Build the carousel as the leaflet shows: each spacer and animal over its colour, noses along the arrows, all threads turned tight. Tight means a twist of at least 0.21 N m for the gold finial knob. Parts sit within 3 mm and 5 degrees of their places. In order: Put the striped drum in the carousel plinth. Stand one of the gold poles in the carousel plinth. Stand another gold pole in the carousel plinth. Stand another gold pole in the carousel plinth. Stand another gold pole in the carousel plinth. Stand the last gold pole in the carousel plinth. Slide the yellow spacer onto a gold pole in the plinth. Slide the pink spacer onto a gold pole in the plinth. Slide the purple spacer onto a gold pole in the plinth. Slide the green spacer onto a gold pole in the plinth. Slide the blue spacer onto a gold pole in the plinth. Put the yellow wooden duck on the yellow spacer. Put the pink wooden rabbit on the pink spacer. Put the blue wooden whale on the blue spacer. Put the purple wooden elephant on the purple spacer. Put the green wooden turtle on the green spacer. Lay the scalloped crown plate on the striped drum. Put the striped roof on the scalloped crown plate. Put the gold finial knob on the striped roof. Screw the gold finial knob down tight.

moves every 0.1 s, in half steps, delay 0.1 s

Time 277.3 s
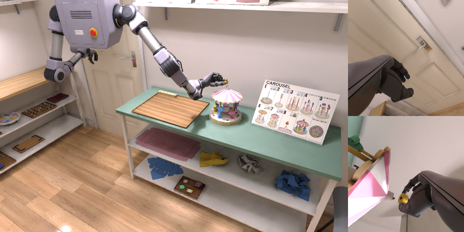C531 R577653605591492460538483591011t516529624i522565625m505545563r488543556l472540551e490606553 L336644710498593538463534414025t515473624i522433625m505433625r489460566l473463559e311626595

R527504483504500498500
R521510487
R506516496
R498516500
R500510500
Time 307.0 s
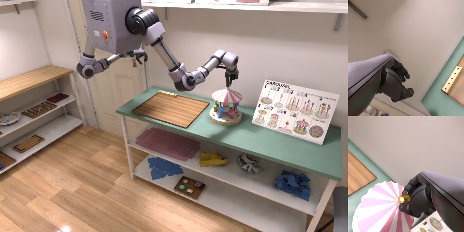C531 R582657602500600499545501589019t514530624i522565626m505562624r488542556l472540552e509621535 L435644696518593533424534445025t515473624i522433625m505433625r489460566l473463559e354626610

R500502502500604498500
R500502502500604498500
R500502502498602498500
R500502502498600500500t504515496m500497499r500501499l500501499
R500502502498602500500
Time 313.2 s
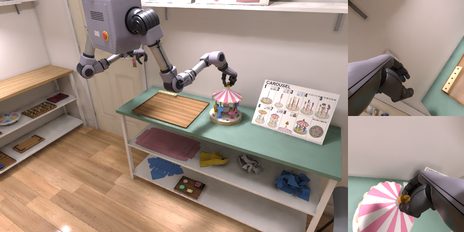C531 R582657602499600500596501526020t515530624i522565625m505563625r488542556l472539552e494629551 L435644697518593533424534445025t515473624i522433625m505433625r489460566l473463559e354626610

R500500502498602500500
R500500502498602500500
R502500502496600500500
R502500500496602500500
R500500500498600500500
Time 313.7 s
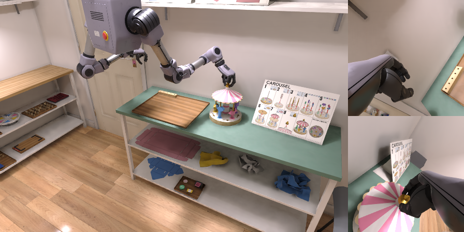C531 R582657603500600501577501436020t515529624i522565625m505562624r488542556l472539552e496622572 L435644697518593534424534445025t515473624i522433625m505433625r489460566l473463559e354626610

R500500500498570500500
R500500500498528500500
R500500500498506502500
hold
hold
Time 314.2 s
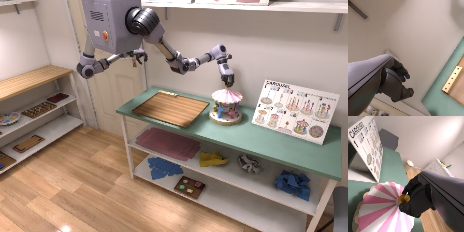C531 R582657603500600500536500407020t515529624i522565625m505563625r488542556l472539552e504614581 L435644697518593533424534445025t515473624i522433625m505433625r489460566l473463559e354626610

R500500498500498500500i500495499m500494498r500501500l500501499
R500500500500496500500t501506498i500498499m500497499
R500500500500492500500t500499500i500500499m500501500r500499500l500499500
R500500500500482500500i500501500r500499500l500499501
R502502500500446500500t500499500m500501500
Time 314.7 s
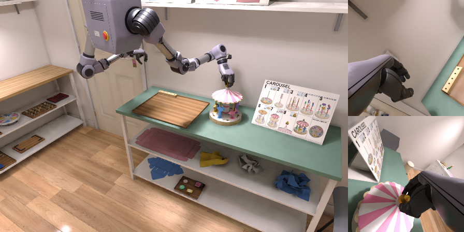C531 R582657603500600500539500408021t515529624i522566625m505563625r488543556l472540551e504614581 L435644697518593533424534445025t515473624i522433625m505433625r489460566l473463559e354626610

R502502500500410500500i500501500m500501500
R498500498500394500500t500498500i500501500m500502500
R500498500500390500500t500495500i500505500m500506500r500500502l500500501
R502500500502390500500t500494500m500507500r500499505l500499504
R502500498502390500500t500496500m500505500r500498506l500499505
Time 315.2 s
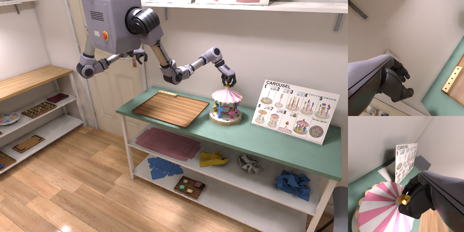C531 R582657603499600499593500463027t515526624i522568625m505567625r488542556l472539552e493626567 L435644697518593533424534445025t515473624i522433625m505433625r489460566l473463559e354626610

R500500498502392500500r500498506l500499505
R500500500502390500500r500499505l500499504
R500498500502390500500r500500504
R500498498502390502500
R502498500502390502500l500500501
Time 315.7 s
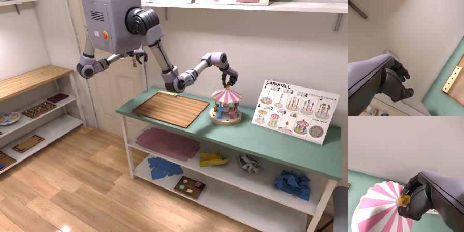C531 R582657603501600498579501561035t515521624i523571625m505572625r489540565l473537559e498627543 L435644697518593533424534445025t515473624i522433625m505433625r489460566l473463559e354626611

R502498500502390504500
R502498498502390504500
R502498498502392504500t500501500i500499500m500499500
R502498500502392504500t500504500i500496500m500496500
R502498500502392504500
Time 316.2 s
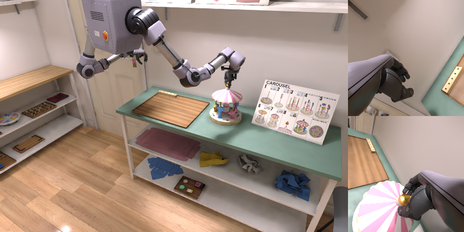C531 R582657602501600498487502599035t515522624i523571625m505572625r489540566l473537560e518616540 L435645696518593533424534445025t515473624i522433625m505433625r489460566l473463559e354626610

R500498500500392504500t500504500i500496500m500496500
R500496502498398502500t500499500i500501500m500501500
R498496502498434502500t500503500i500498500m500499500r500500499l500500499
R496496500498474504500t501508498i500496499m500497499r500500497l500500498
Rt501516496i499492498m500492497l500500497
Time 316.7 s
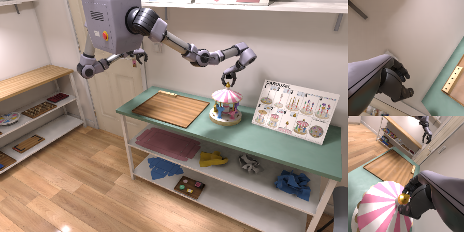C531 R583657603501600501415501553029t515525624i522569625m505568625r489540566l473537559e531598565 L435644697518592534424535445025t515473624i522433625m505433625r489460566l473463559e354626610

Rt500498500i500500501m500500501r500500501l500500501
R500498502t500499501i500501501m500501501
Rt500505499i500498499m500498499r500500501l500500501
Rt501514497i499493498m500493498r500500497l500500497
R500500500500506500500t501516495i499492497m500492497l500500497
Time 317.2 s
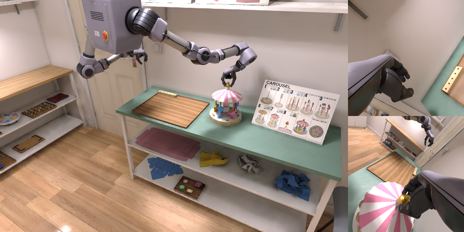C531 R582657603500600500414500551024t515528624i522567625m505566625r489540565l473537559e532597566 L435644697518593533424534445025t515473624i522433625m505433625r489460566l473463559e354626610

R500500500500538498500r500500497
R500500500500576498500t502515496i499492498r500500497l500500498
R500500500500596500500l500500498
R500500500502602500500r500500497l500500498
R500500500502604498500r500501497l500501498
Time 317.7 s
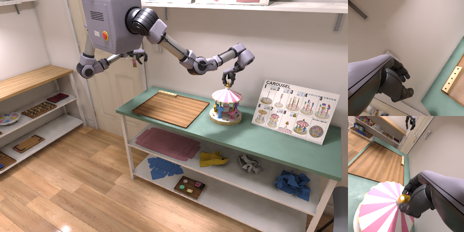C531 R582657602500600498447502585020t515530624i522565625m505564624r489540560l473537555e525609551 L435644696518593533424534445025t515473624i522433625m505433625r489460566l473463559e354626611

R500500502502602498500
R500500502502600498500r500501498l500501498
R500500502502602498500
R500500502502602498500
R502500502500600498500i499493498r500501499l500501499
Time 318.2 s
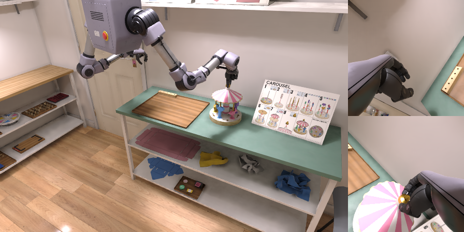C531 R582657602500600499539501592020t515529624i522565625m505564624r488541557l473539552e509622536 L435645696518593533424534445025t515473624i522433625m505433625r489460566l473463559e354626610

R502500502500602498500
R502500502500602498500
R502500502498602498500
R502500502496602498500
R502500500496600498500
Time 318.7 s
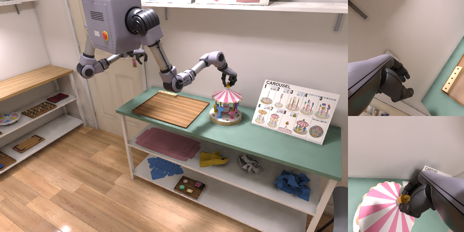C531 R582657603499600501598501522020t515529624i522565625m505564624r488542556l472540552e493629552 L435644697518593534424534445025t515473624i522433625m505433625r489460566l473463559e354626610

R502500500498602500500
R502500500498604500500
R502500500496602500500
R502500500496602500500
R500500500496596500500
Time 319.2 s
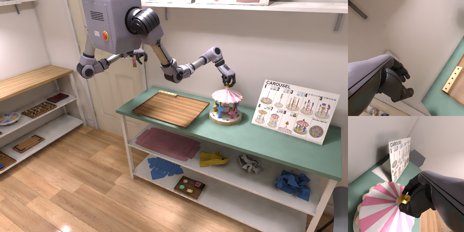C531 R582657603500600501575501434020t515529624i522565625m505564624r488542556l472540552e496622573 L435644697518593534424534445025t515473624i522433625m505433625r489460566l473463559e354626610

R500500498496562500500
R500500498498524502500
hold
hold
R500500498498498500500t502513497i500495499m500495499l500501499
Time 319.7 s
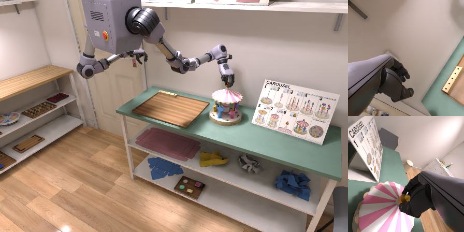C531 R582657603500600500536500407020t515529624i522565625m505564624r488542556l472540552e505614581 L435644697518593533424535445025t515473624i522433625m505433625r489460566l473463559e354626610

R500500498500496500500t501505499i500498500m500498500l500501500
R500500500500492500500t500499500i500501500m500501500l500499500
R500500500500480500500l500499501
R500502500500446500500i500501500
R500502498500410500500t500499500i500501500m500501500
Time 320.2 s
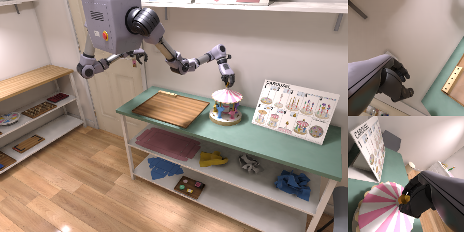C531 R582657603500600500544500410024t515527624i522566625m505565625r488542556l472539551e503615580 L435644697518593533424534445025t515473624i522433625m505433625r489460566l473463559e354626610

R498502498500392500500t500498500i500503500m500503500
R500500500500388500500t500495500i500505500m500506500r500499502l500499502
R502498500500392500500r500499505l500499504
R502498498502390500500r500497506l500499505
R500498498502390500500r500498506l500499505
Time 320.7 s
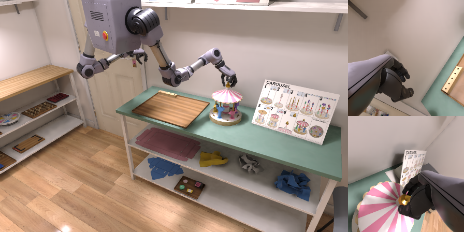C531 R582657603499600499598500483032t515523624i523571625m505570625r488541558l473538554e492627563 L435644697518593533424534445025t515473624i522433625m505433625r489460566l473463559e354626611

R500498500502392500500t500499500r500499505
R502500502502390500500l500500502
R502500500502388502500r500501502l500500501
R500498500504390502500l500500501
R500496500504388502500r500500501
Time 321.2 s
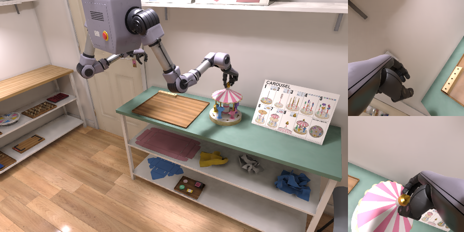C531 R582658603500600498566501576035t515522624i523572625m505571625r489540565l473538559e502626540 L435644696518593533424534445025t515473624i522433625m505433625r489460566l473463559e354626611

R502496498502390502500
R504496500502390502500t500501500i500499500
R502498500502392504500t500505500i500496500m500496500
R500498500500388504500
R502496502500394502500i500496500m500496501
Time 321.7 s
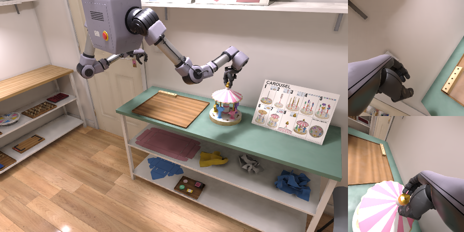C531 R582658602501600499468501595033t515523624i523570625m505571625r489540566l473538559e521613544 L435645696518593533424534445025t515473624i522433625m505433625r489460566l473463559e354626610

R500496502500402502500i500499500m500500501
R498496502498434504500t501507498i500496499m500498499r500500498l500500499
R498496500498472502500t501512497i499493498m500496498r500500497l500500497
R498498498t501512497m500495498
Rt500506499i500496499m500498499r500500497
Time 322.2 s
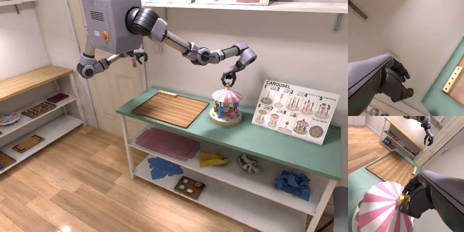C531 R583657603501600500414500552023t515529623i522567625m505566624r489540564l473538558e531598566 L435644697518593534424535445025t515473624i522433625m505433625r489460566l473463559e354626610

Rt501508498i500495499m500496499r500500497l500500498
R498498502500502502500m500497499l500500498
R500500500500534500500t502509498m500496499r500500497l500500498
R500500500500574500500t502511497i500495499l500500498
R498500500500596500500t501512497i499493499m500496499r500501497l500501498
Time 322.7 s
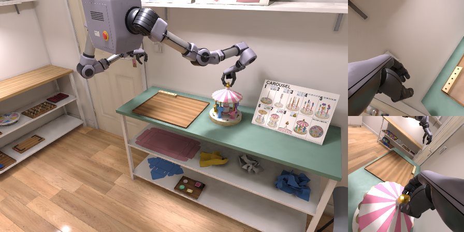C531 R582657603500600499420501560021t515530624i522566625m505565624r489540560l473538555e530600563 L436644697518593533424535445025t515473624i522433625m505433625r489460566l473463559e354626610

R500500500502602500500t502514496m500495498l500501498
R500500500502602498500i499492498m500494498r500501498l500501498
R500500502502600498500t502515496i499491498r500501499
R500500502502602498500r500501499l500501499
R500500502502602500500r500501499l500501499
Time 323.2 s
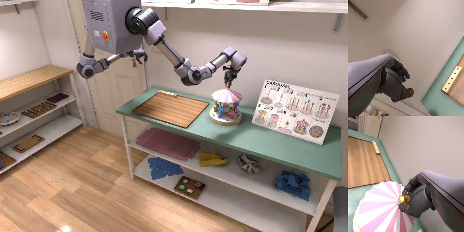C531 R582657602500600499500501600020t515530624i522565625m505565624r488541557l473539552e516617538 L435644696518593533424534445025t515473624i522433625m505433625r489460566l473463559e354626611

R500502502502604498500
R500502502500602498500
R502502502498602498500
R502502502498600498500
R502504502498600498500t503517495i499493498m500495499r500501500l500501500
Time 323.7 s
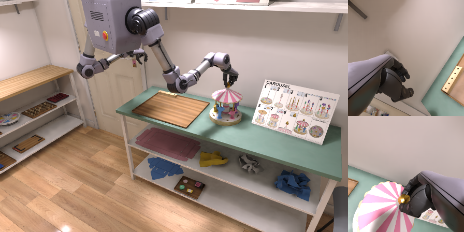C531 R582657603499600500581500558020t514529624i522564625m505564624r488542556l472540551e498627543 L435645696518593533424534445025t515473624i522433625m505433625r489460566l473463559e354626610

R502504502498602500500
R502506500498602500500
R500506500496600500500
R500506502496602500500
R500506502496600500500
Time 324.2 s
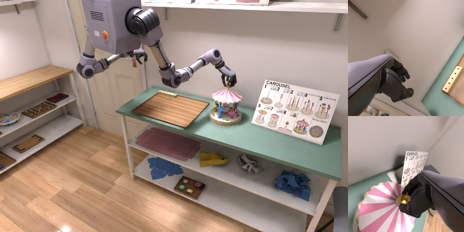C531 R582657603500600501595500467020t514529624i522564625m505564624r488543556l472541551e492626565 L435644697518593534424534445025t515473624i522433625m505433625r489460566l473463559e354626610

R500506500498600502500
R500506500498598502500
R500504500498566502500
R498504500498526502500
hold
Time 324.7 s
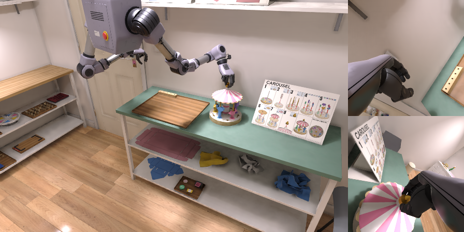C531 R582658603501600500538500408020t513529624i522564625m505564625r488543556l472541551e504615581 L435644697518593534424535445025t515473624i522433625m505433625r489460566l473463559e354626610

Rt505517495
Rt505514496i500495498m500495498
R500502500t502506498i500498499m500498499
R500500500500496502500t499500500i500500501m500501500
R500500500500492502500t499499500i500500501
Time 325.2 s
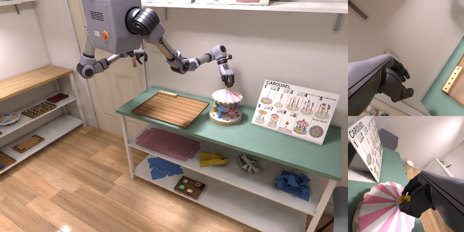C531 R582658603501600500536500407021t514529624i522565625m505565624r488543556l472541551e504614581 L435644697518593533424534445025t515473624i522433625m505433625r489460566l473463559e354626610

R500500500498486502500t499499500i500501500m500501500
R500500500498454502500m500501500
R500502500500418502500t500498500i500502499m500502500
R498502498500400500500t500494500i501505500m500506500r500499502l500499502
R500500498500396500500t501494500i500505500m500505500r500499505l501498505
